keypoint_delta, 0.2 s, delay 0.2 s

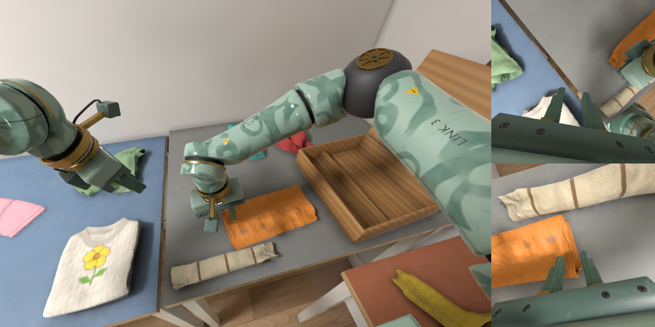R -53 461 252, 10 99 2, -95 10 -29, 29. L -237 321 257, 18 94 28, 80 3 -60, 29. Base. Head -14 46. Camera 505, 0 72 70, 100 0 0

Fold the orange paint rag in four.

R503528492500499501500499500 L500500500 B500500500 E501500
